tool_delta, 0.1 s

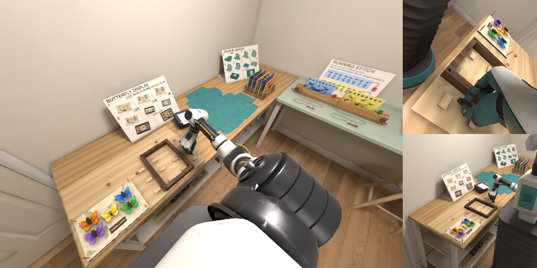R -64 681 456, 0 100 0, -65 0 -76, 1, tips 15 36 124, 16 58 126, 6 45 63, -10 41 57, -22 41 51. Base. Head -46 49. Camera 739, 0 75 66, 100 0 0

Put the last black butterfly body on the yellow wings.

R500500477500500500499t501509498i502491497m500500500r500502499l500501499 B500500500
